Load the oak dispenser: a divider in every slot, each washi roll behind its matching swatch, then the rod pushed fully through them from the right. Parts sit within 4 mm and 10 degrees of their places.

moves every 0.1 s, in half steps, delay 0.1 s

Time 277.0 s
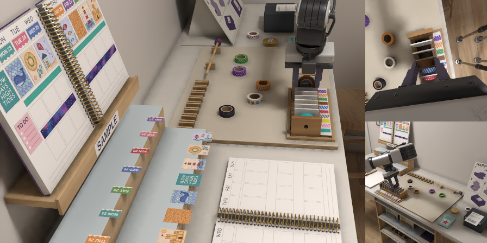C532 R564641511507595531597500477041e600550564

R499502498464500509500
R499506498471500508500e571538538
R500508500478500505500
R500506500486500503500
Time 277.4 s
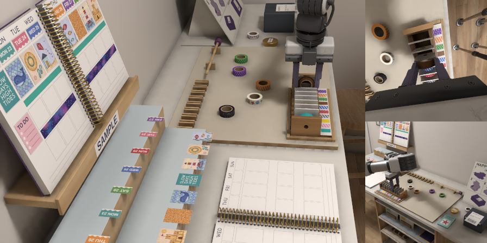C532 R564642511501600508597500477041e616557573

hold
hold
hold
hold
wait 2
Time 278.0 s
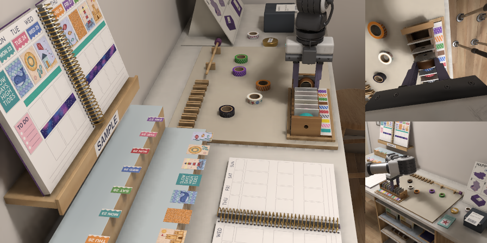C532 R564642511501600503597500477041e620559575

hold
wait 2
R501502502496500502500
R502502504494500501500
R502508504
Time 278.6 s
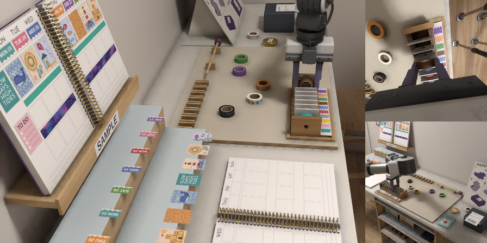C532 R564643511500600502597500477041e621560576

R501516502
R500526500
R500530500
R500520500
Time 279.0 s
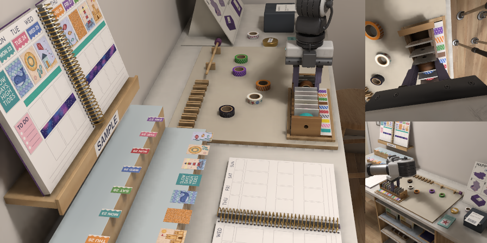C532 R564647512500600501597500477041e622562576

R500508500
hold
R500500500
hold
R500500500498502501534
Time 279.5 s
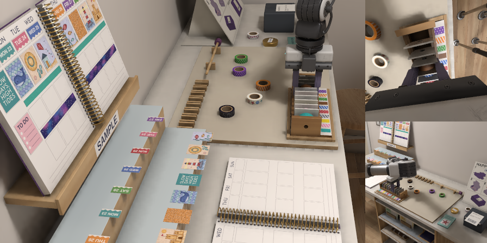C532 R564648512500600501597500477041e621563576

hold
R500500500500500500500
hold
hold
